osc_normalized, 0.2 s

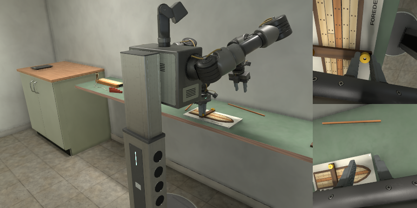R 494 -191 204, 38 2 -92, 7 -100 0, 42. L 353 -15 45, 0 0 -100, -100 5 0, 23. Base. Camera -844 -924 651, 63 70 -34, 74 -68 -4

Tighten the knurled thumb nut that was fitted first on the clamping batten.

[0.000, 0.000, 0.000, 0.000, 0.000, 0.000, 0.23, 0.000, 0.000, 0.000, 0.000, 0.000, 0.000, 0.74, 0.000, 0.000, 0.000]
